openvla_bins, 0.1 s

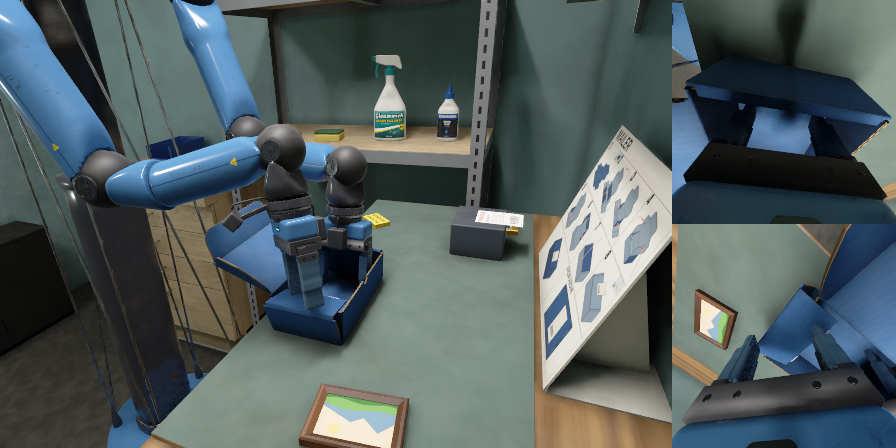R -49 108 642, 15 97 17, -37 -10 92, 74. L 14 112 794, -2 97 22, 92 11 -38, 74. Base. Camera 1320, -5 -92 -39

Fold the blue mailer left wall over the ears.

126 130 127 139 143 138 201 128 128 128 128 128 128 202 128 128 128
